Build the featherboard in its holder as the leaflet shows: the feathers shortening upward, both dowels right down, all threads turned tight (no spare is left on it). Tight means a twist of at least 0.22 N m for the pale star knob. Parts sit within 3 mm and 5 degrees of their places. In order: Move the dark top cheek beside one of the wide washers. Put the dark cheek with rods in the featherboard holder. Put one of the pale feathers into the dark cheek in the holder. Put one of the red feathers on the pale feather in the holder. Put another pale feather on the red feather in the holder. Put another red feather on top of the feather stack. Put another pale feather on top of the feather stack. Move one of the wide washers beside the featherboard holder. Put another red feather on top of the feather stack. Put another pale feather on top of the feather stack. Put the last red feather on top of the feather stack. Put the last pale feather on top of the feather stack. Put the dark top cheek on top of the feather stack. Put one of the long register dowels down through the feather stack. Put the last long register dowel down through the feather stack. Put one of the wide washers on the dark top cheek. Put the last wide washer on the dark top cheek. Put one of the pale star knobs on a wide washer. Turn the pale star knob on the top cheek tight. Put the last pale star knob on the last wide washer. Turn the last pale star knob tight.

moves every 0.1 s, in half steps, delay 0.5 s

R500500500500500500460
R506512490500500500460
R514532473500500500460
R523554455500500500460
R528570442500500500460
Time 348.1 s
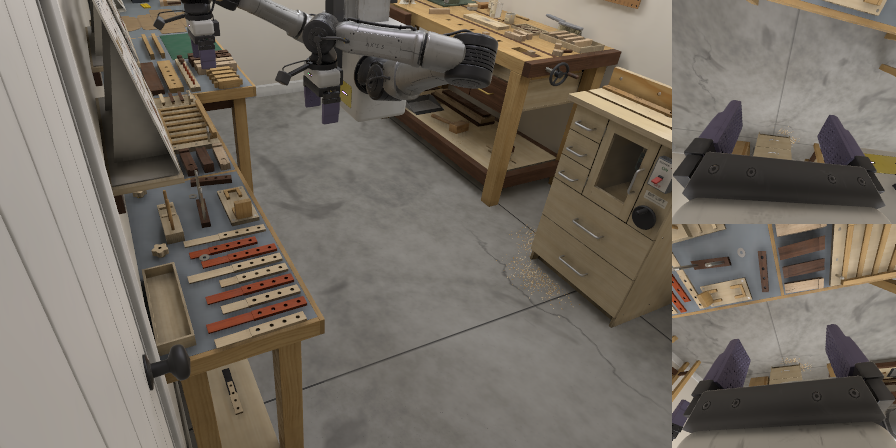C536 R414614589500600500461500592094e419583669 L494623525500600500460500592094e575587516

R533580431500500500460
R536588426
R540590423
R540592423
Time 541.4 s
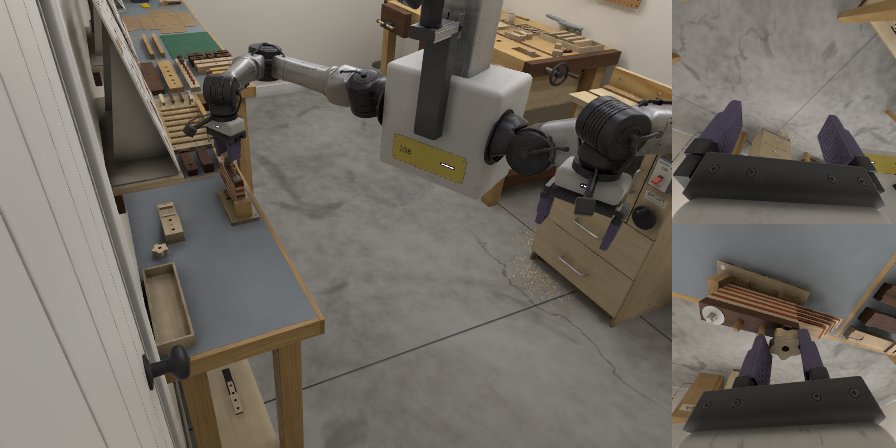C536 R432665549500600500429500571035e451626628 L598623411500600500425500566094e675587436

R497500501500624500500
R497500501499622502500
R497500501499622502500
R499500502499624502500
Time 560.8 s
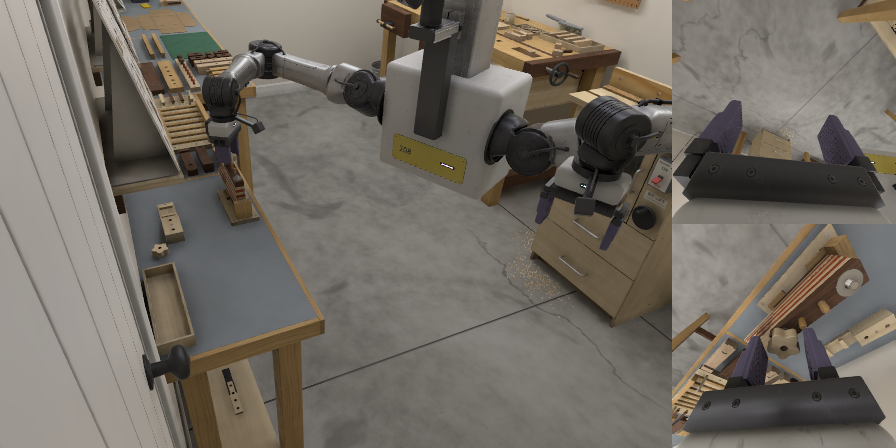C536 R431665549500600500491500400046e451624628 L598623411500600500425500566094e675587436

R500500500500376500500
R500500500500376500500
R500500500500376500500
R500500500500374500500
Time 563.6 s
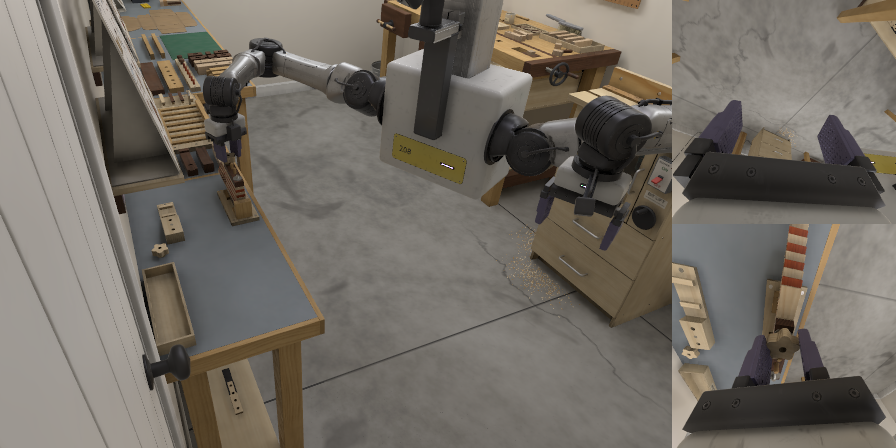C536 R432666550500600500572500570035e451623629 L598623411500600500425500566094e675587436

R499502497499624502500
R498502499499626502500
R496502499500624500500
R496502499500626500500
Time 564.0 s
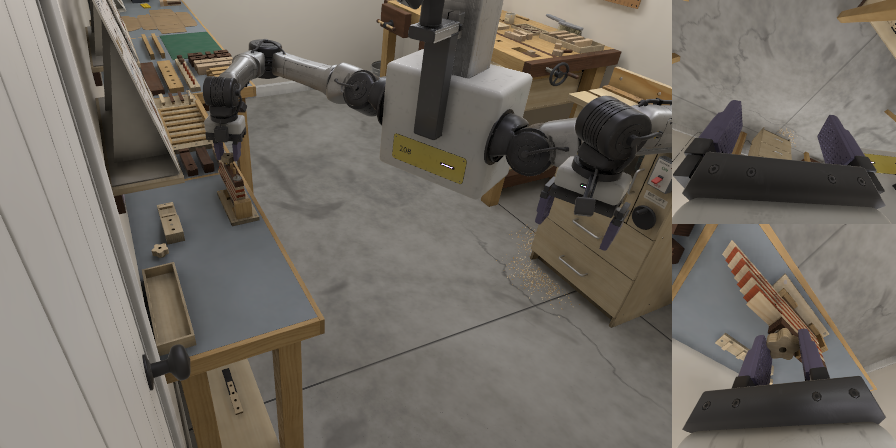C536 R432666549500600500599500489035e451624629 L598623411500600500425500566094e675587436

R498502499500626500500
R497502501500626500500
R497502501500610500500
R500500500500466500500
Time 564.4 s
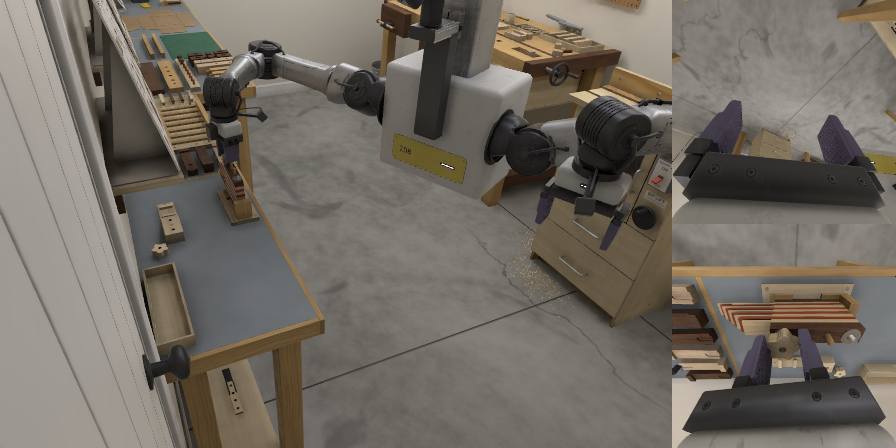C536 R432666549500600500555500417035e451624628 L598623411500600500425500566094e675587436

hold
hold
hold
hold
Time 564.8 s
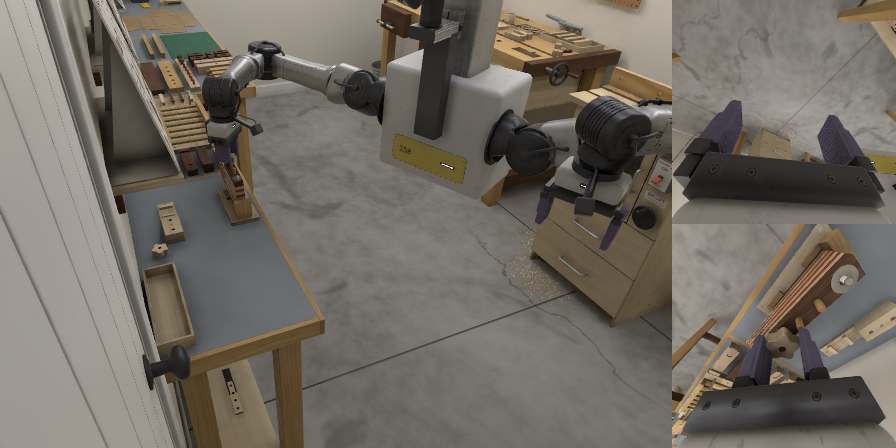C536 R431666549500600500463500407036e451625628 L598623411500600500425500566094e675587436

R503500499500526500500
R503500499500550500500
R501500498500544500500
R501500498
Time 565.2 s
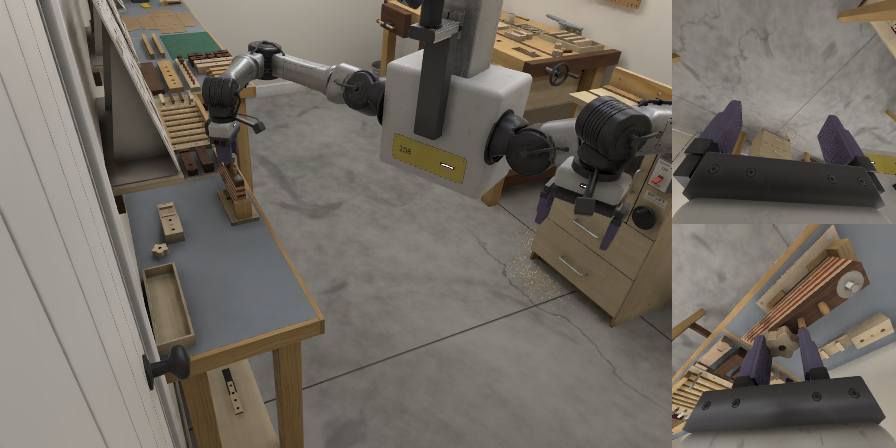C536 R431666549500600500485500401035e451625628 L598623411500600500425500566094e675587436

hold
hold
hold
hold
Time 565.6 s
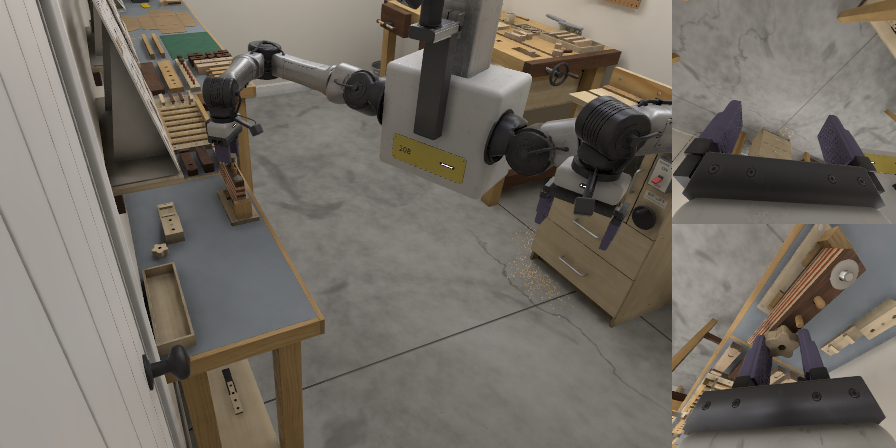C536 R431666549500600500471500404036e451625628 L598623411500600500425500566094e675587436

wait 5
Re496508499
hold
hold
R501500498500504500500
hold
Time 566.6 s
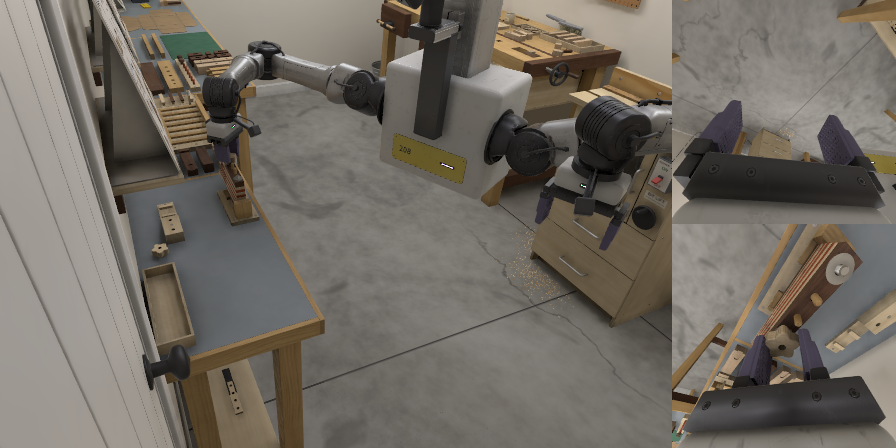C536 R431666549500600501463500407036e451625628 L598623411500600500425500566094e675587436

hold
hold
hold
R501500498498504499510
hold
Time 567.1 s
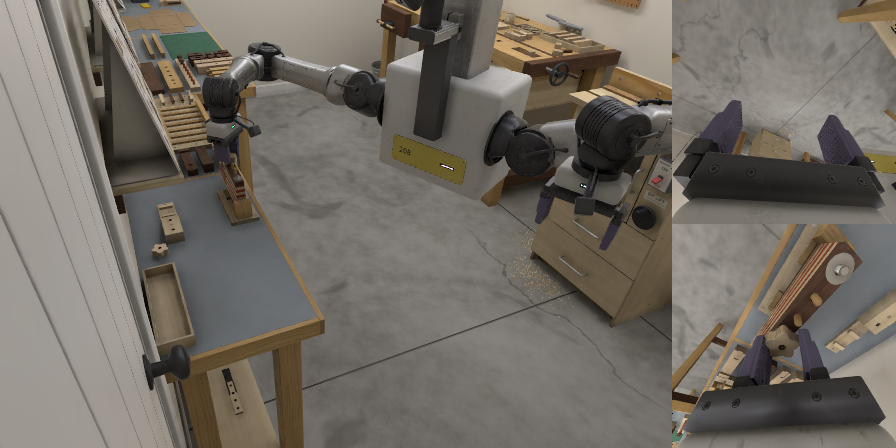C536 R431666549500600501463501407036e450626628 L598623411500600500425500566094e675587436

hold
R501500498
R500492500500500500500
R498476499500498500500
R496466494500490500500
R490470487500474500500
R485482477500456500500
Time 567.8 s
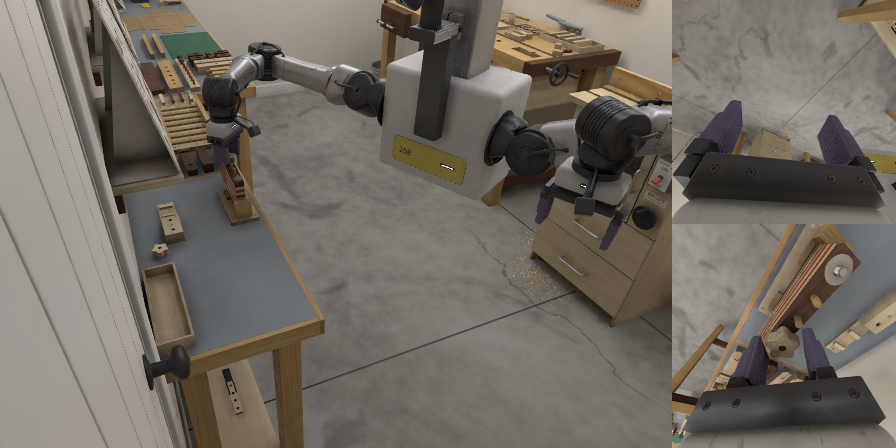C536 R431666549500600500462500407044e450626628 L598623411500600500425500566094e675587436

R482490469502440501500
R478496462502428501500e471554448
R477506455500420500500e472536444
R476516450500416500500e476518452
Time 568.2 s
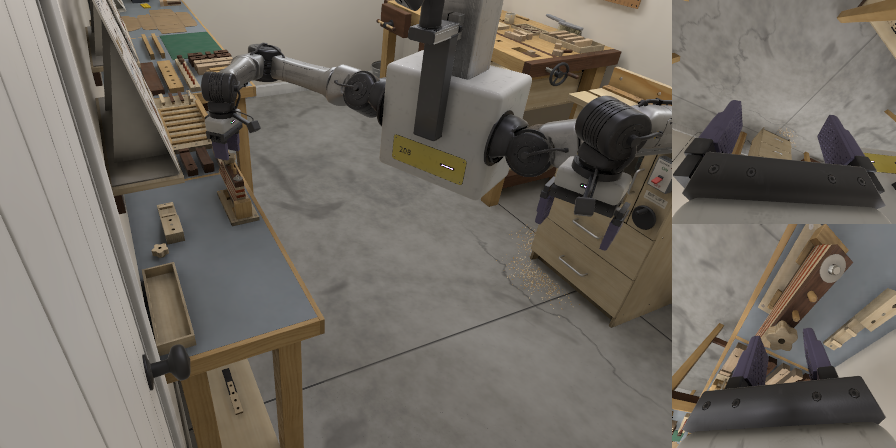C536 R431662548500600500464500407046e450627627 L598623411500600500425500566094e675587436

R480530445500416500500e477518448
R483546438500418500500e480526447
R488568427500418500500e480530441
R485576417499416502500e481536433
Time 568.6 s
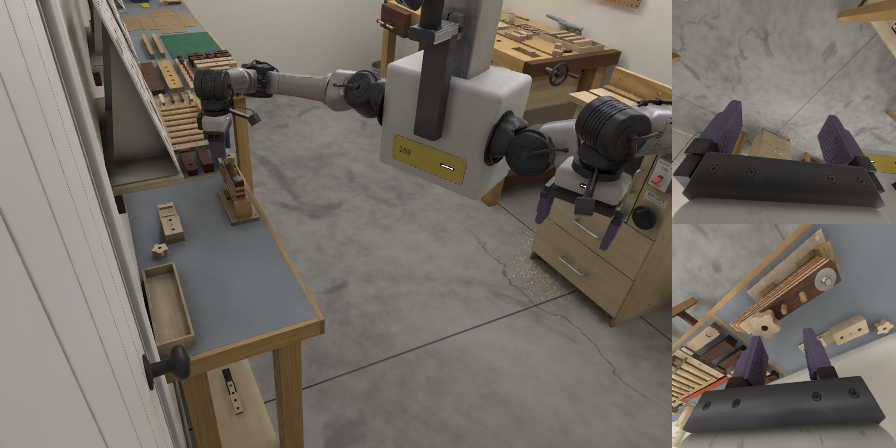C536 R428659543500600500503500400046e444638618 L598623411500600500425500566094e675587436

R476572411499418502500
R467558408498418499500
R455542405498416499500
R446526406497416501500
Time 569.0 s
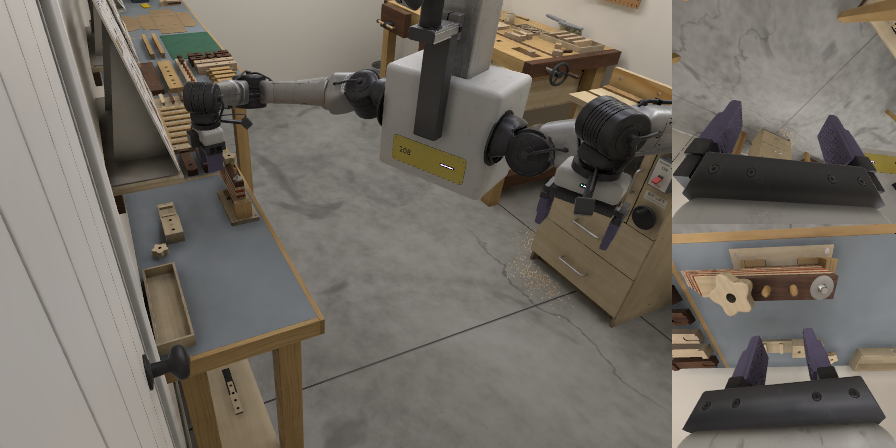C536 R423665531500600501558500419046e440643607 L598623411500600500425500566094e675587436

R439514408499416502500
R440508412499418502500
R446504423499428502500
R456504442499444502500
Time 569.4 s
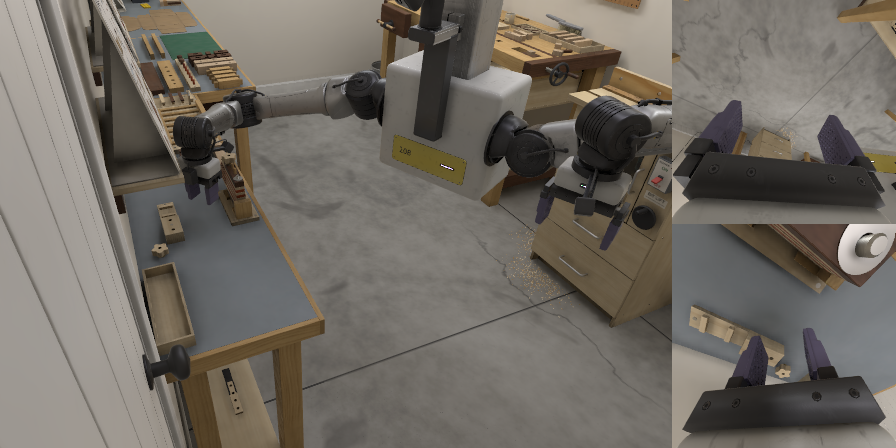C536 R419679514500600501594500465046e436651591 L598623411500600500425500566094e675587436

R470508462499462502500
R482512480500478500500
R493508491
hold
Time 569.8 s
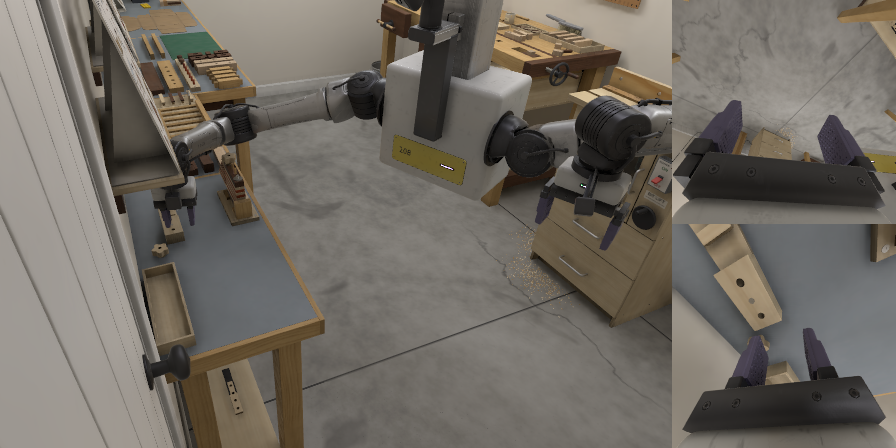C536 R409682497500600500599500516046e434652570 L598623411500600500425500566094e675587436

hold
hold
hold
hold
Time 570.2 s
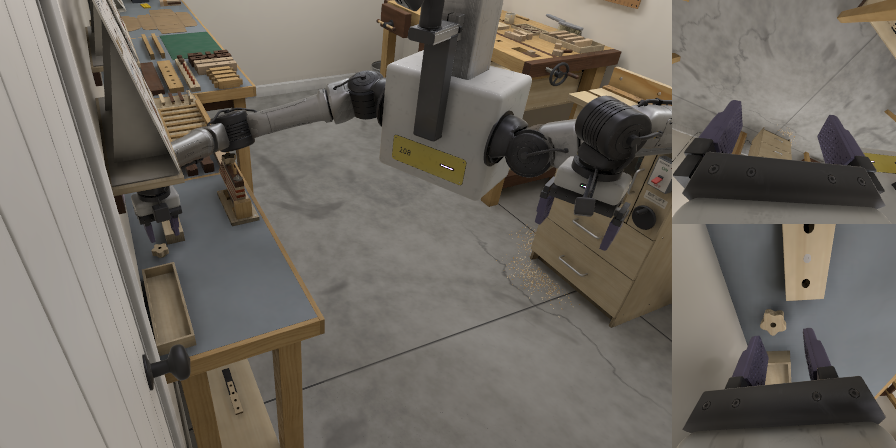C536 R401684486500600500586500551046e434651559 L598623411500600500425500566094e675587436

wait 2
Re495480507
Re492466510
Re491458512
Re492458510
Re493460506
Re495460507
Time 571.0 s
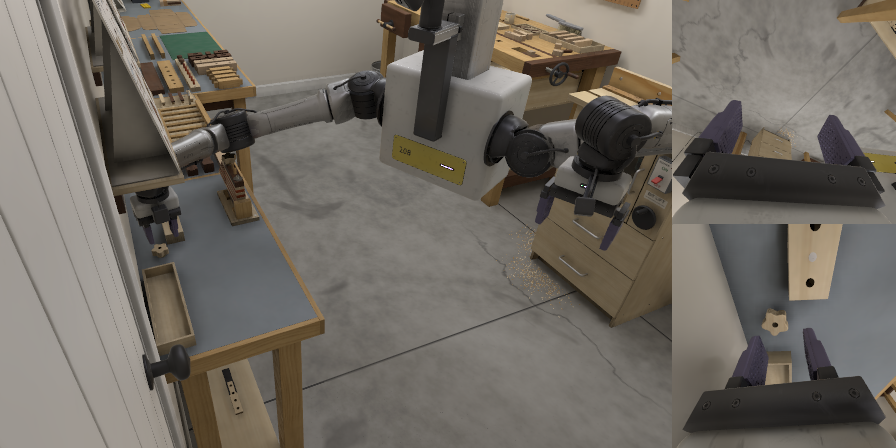C536 R400684485500600500586500552046e434651559 L598623411500600500425500566094e675587436

Re496458505
Re497460503
hold
hold
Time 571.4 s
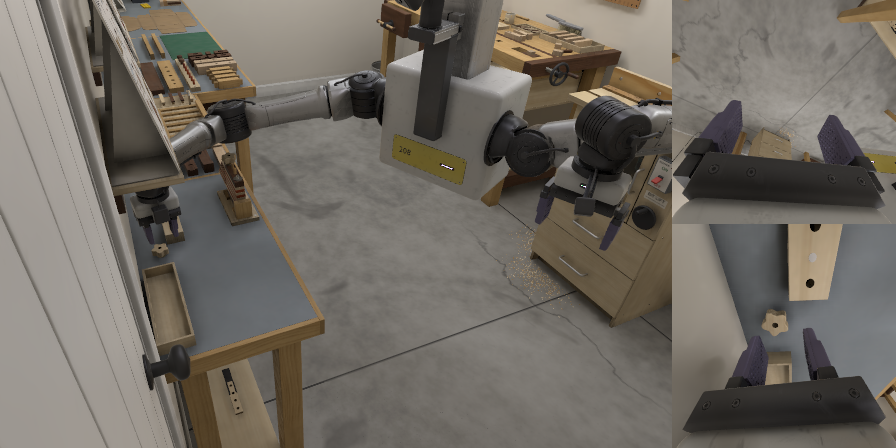C536 R400685486500600500586500552046e433643560 L598623411500600500425500566094e675587436

hold
hold
R489524496500498500500
R479548494
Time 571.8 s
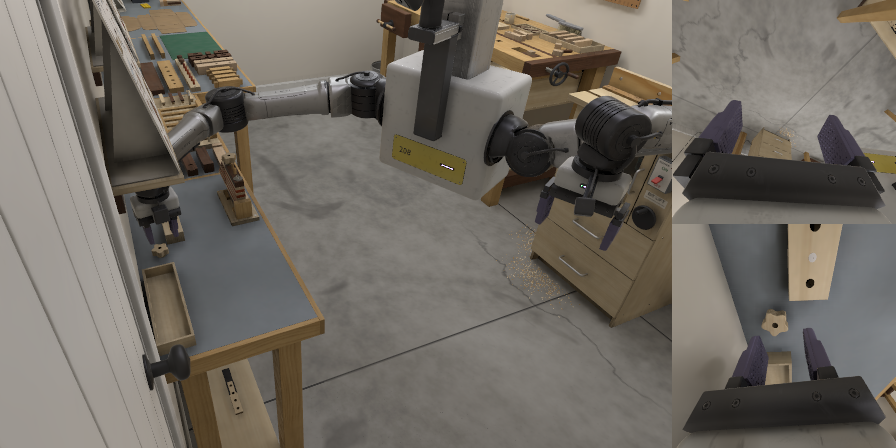C536 R400685486500600500586500552046e432635561 L598623411500600500425500566094e675587436

R483556494
R493544497
R498526499
hold
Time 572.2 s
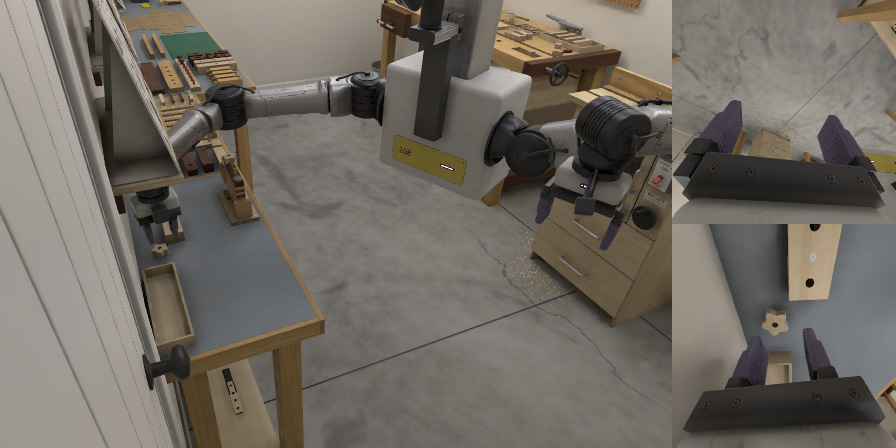C536 R400684486500600500586500552046e432634561 L598623411500600500425500566094e675587436

hold
hold
R500500500500500500460
R500500500500500500460
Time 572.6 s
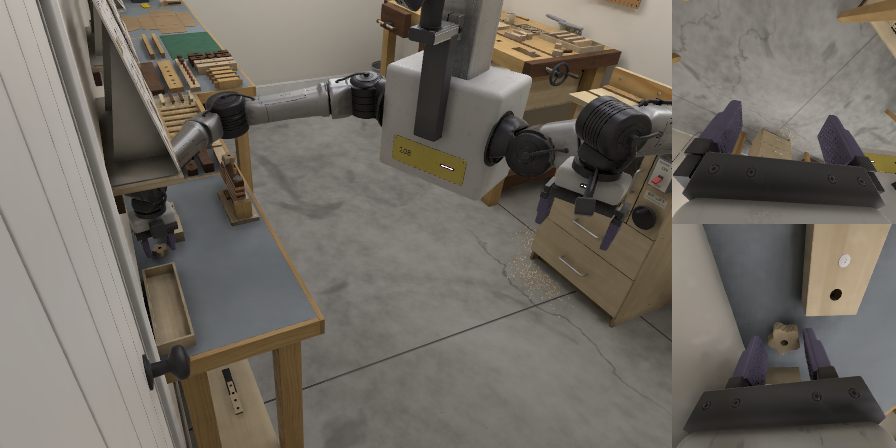C536 R397695484500600500585500552046e432638558 L598623411500600500425500566094e675587436

R500500500500500500460
R500500500500500500460
R500500500500500500464
hold
R504492501500498500500
R507476503500494500500
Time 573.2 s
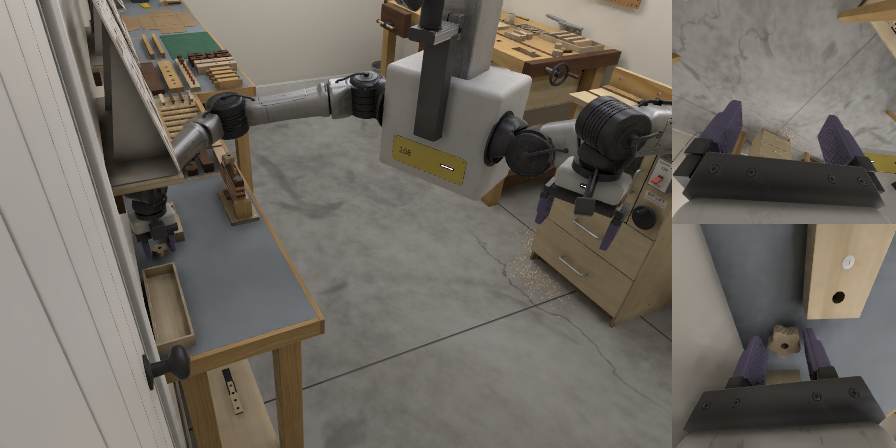C536 R397695484500600500585500552043e432639557 L598623411500600500425500566094e675587436

R523468507498482499500
R542470512500466500500
R565474521500448500500
R584470528500432500500
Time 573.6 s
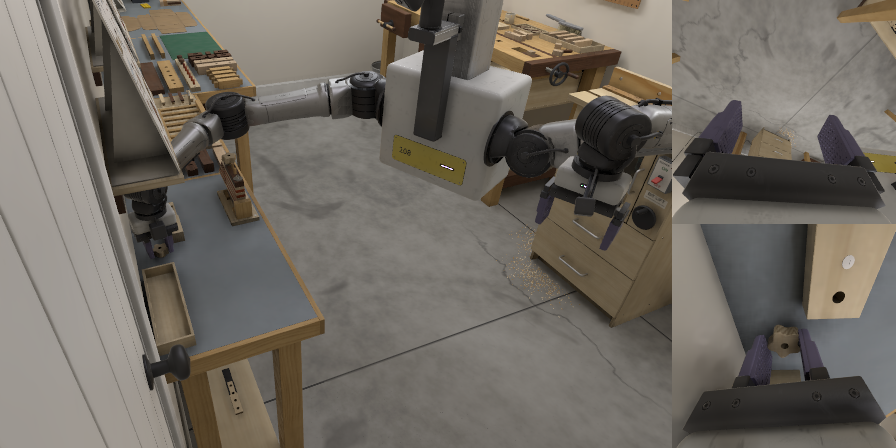C536 R397695484500600500585500553035e432639557 L598623411500600500425500566094e675587436

R591462537501422498500
R590454545501418498500
R579442556501416498500e502472567
R566432568501418498500e505468575
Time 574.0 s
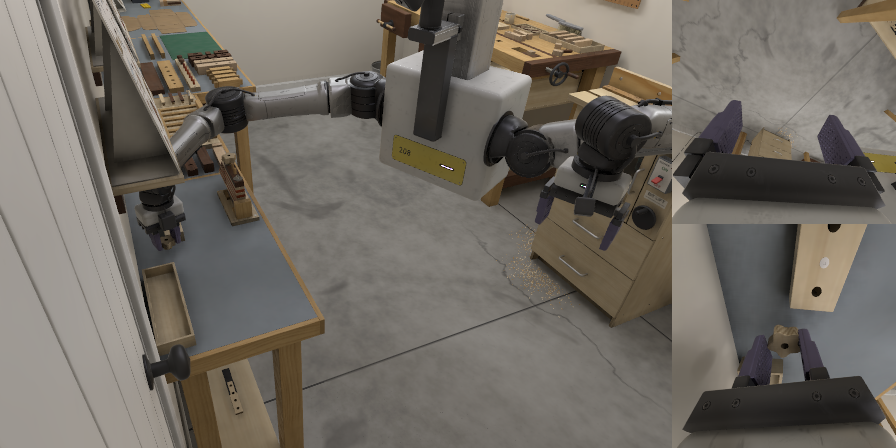C536 R402690486500600500578501563035e432637562 L598623411500600500425500566094e675587436

R550424577501420498500e508470578
R535422587501418498500e515474579
R527430585503416499500e518478582
R523446580502416501500e519486572
